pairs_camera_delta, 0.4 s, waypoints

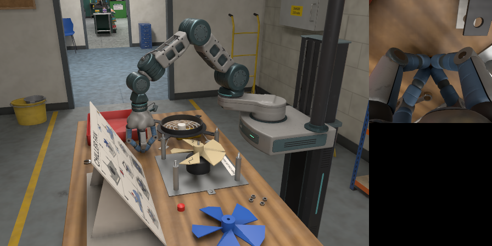R -165 96 1271, 1 92 38, 25 37 -90, 7, tips 0 -13 156, 14 0 155, 0 13 155, -12 0 156. Base. Camera 597, -1 -92 -38

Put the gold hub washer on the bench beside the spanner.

position x=+1 y=+6 z=+2 rotation rx=-0.1 ry=-0.1 rz=+0.3 grip=-7 thumb thumb_x=+0 thumb_y=+5 thumb_z=-2 index index_x=-8 index_y=+0 index_z=-4 middle middle_x=+0 middle_y=-8 middle_z=-4 ring ring_x=+9 ring_y=+0 ring_z=-5 | base forward=+0 left=+0 turn_left=+0.0
